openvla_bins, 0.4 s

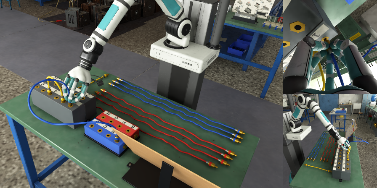R -317 21 1076, -41 91 -1, -45 -21 -87, 11, tips 0 -18 143, 14 -6 146, 10 6 144, -6 8 145, -13 -3 147. Base. Camera 798, 6 -82 -57

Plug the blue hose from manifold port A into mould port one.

128 133 132 127 128 129 31 128 131 126 125 129 124 126 125 124 130 126 124 131 129 124 128 128 128
